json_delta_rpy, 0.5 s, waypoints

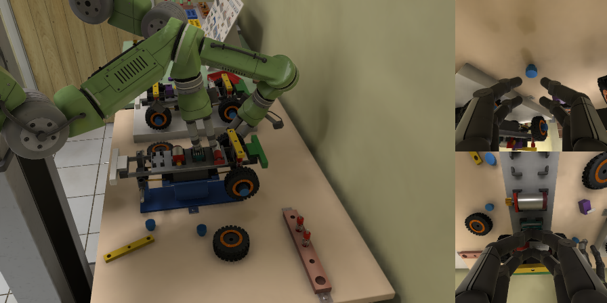R 351 -69 164, 17 0 -99, 0 100 0, 0, tips 19 -4 144, 18 5 144, -18 5 146, -18 -4 146. L 462 117 58, -39 30 -87, -60 -80 0, 29, tips 19 22 146, 18 -23 146, -18 -22 146, -18 23 146. Base. Camera 281 -809 670, 14 80 -58, 99 -17 0

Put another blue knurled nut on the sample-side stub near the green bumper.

{"right": {"position": {"x": -1.3, "y": -1.2, "z": -9.3}, "rotation": {"roll": -0.2, "pitch": -0.2, "yaw": -0.1}, "thumb": {"thumb_x": -0.1, "thumb_y": 28.1, "thumb_z": -18.9}, "index": {"index_x": 0.0, "index_y": -40.5, "index_z": -31.1}, "middle": {"middle_x": 0.0, "middle_y": -41.9, "middle_z": -33.0}, "ring": {"ring_x": 0.0, "ring_y": 41.9, "ring_z": -34.3}}, "left": {"position": {"x": -4.6, "y": 4.1, "z": -28.3}, "rotation": {"roll": 0.0, "pitch": -0.4, "yaw": -0.5}, "grip": 0.15, "thumb": {"thumb_x": 0.0, "thumb_y": -8.0, "thumb_z": 0.0}, "index": {"index_x": 0.0, "index_y": 8.0, "index_z": 0.0}, "middle": {"middle_x": 0.0, "middle_y": 8.0, "middle_z": 0.0}, "ring": {"ring_x": 0.0, "ring_y": -8.0, "ring_z": 0.0}}}
